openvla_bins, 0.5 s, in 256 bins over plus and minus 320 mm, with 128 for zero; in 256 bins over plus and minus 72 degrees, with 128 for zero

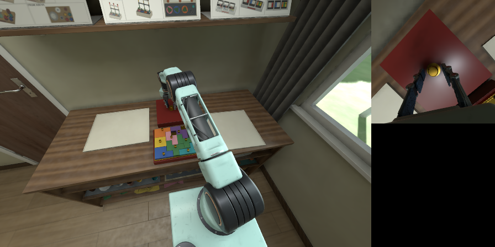R -113 -136 971, 5 50 86, 95 25 -20, 52. Base. Camera 734, 0 -64 -77

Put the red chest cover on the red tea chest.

128 128 128 128 128 128 0 128 128 128
